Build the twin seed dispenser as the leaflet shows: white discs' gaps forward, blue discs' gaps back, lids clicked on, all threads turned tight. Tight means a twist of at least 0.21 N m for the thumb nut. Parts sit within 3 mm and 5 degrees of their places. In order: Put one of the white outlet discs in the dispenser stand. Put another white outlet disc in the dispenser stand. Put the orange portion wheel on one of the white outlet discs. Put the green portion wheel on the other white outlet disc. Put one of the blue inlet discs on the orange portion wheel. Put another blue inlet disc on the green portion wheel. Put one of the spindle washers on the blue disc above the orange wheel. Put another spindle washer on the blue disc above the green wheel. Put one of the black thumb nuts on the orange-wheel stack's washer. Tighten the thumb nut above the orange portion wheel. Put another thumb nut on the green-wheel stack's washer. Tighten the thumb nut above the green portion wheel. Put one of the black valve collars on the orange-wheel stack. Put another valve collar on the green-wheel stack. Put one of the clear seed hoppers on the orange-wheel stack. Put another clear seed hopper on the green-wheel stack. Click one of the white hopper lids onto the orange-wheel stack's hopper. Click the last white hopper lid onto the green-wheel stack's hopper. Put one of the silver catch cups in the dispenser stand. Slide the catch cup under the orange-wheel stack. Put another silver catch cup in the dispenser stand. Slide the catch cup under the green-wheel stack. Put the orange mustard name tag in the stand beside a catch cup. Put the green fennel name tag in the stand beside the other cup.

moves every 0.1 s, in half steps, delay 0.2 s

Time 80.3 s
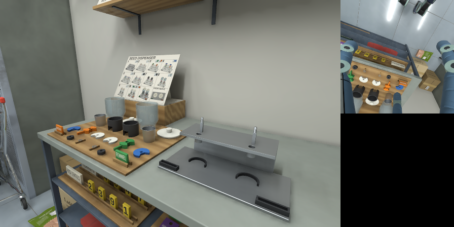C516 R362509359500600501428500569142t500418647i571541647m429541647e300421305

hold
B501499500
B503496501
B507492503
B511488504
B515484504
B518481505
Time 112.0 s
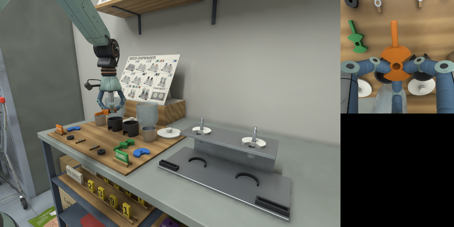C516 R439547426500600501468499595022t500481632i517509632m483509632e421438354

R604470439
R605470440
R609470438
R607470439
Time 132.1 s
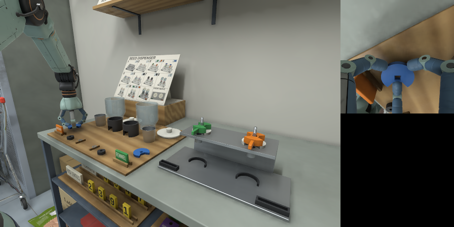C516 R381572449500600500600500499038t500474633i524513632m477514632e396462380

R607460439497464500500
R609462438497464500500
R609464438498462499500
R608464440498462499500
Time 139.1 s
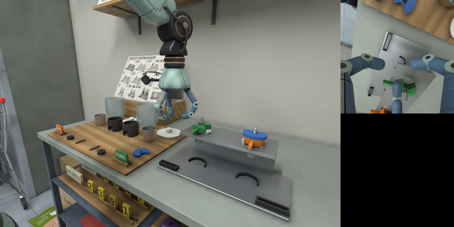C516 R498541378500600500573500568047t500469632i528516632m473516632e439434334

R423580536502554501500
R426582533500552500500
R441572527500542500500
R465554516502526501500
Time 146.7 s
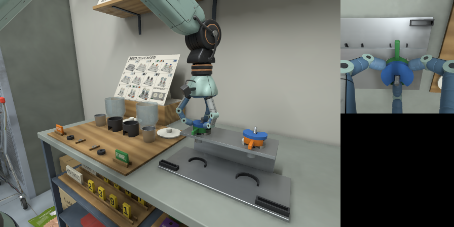C516 R521544375502600497458503591043t500471633i525515632m474515632e453443337

R446478514
R413508523
R390530531502500501500
R384540531
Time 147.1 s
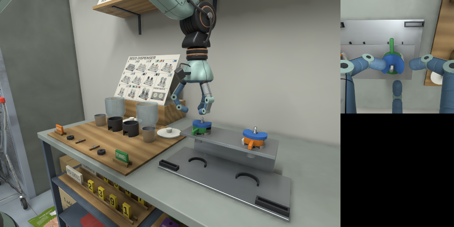C516 R515535376502600497458503591044t500471633i526515633m474515633e447438335

R381544532
R384542531
R381542532
R383542530502498504500
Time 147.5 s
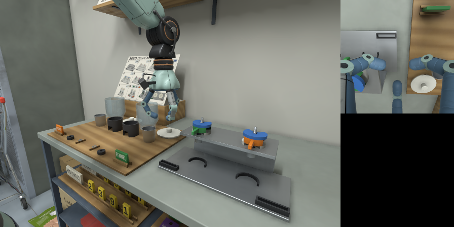C516 R491543382502600498458503591044t500471633i526515633m474515633e435433335

R383542530
R384544531
R383544533502500501500
R381544532
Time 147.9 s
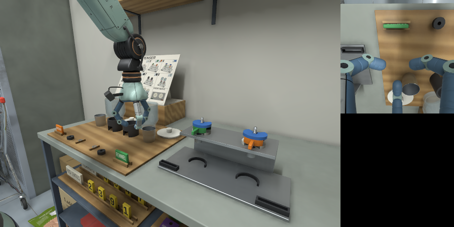C516 R465552389501600498458502591044t500471633i526515633m474515633e428431338

R385542530503500502500
R391542529
R413538523
R446534514
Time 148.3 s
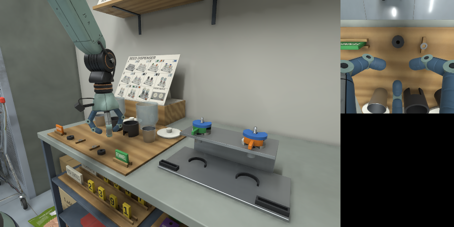C516 R439562395501600499458501591044t500471633i526515633m474515633e421432344

R477524507
R495512503
hold
R500500500
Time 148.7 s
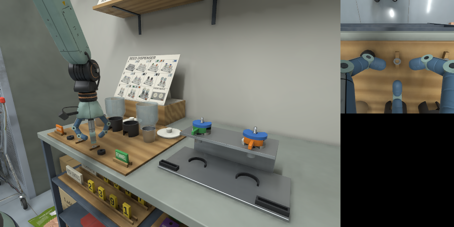C516 R426569399501600499458501591044t500471633i526515633m474515633e418435350

hold
R501506498t500506500i495497500m505497500
R501520498
R501528498m505497500
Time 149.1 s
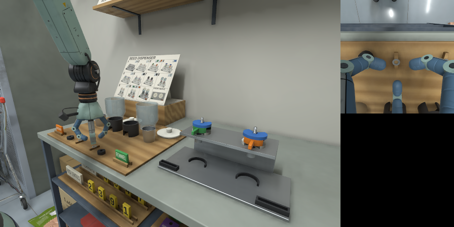C516 R426569399500600500458500591043t500471633i526515633m474515633e418435350

R501522498t500503500i495497500m505497500
R501516498t500502500
R500514500t500503500
R500512500t500500499i498498498m503498498
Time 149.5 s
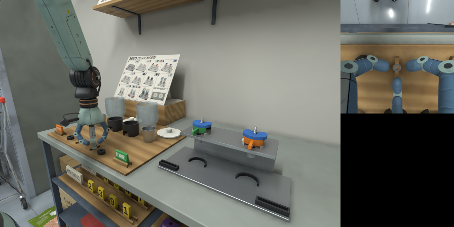C516 R426574398500600500458500591030t500477633i520512633m481511633e419437354

Rt500503498i495497497m506497497
Rt500505497i491495495m508495496
Ri492495496m508496496
Rt500499502i504502502m495503502
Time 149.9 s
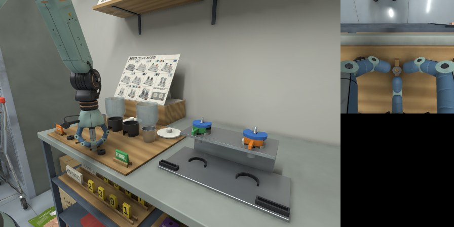C516 R426576398500600500458500591021t500480631i516509631m485509631e420439355

Rm493504504
hold
R500502500
Ri501501501m497502502
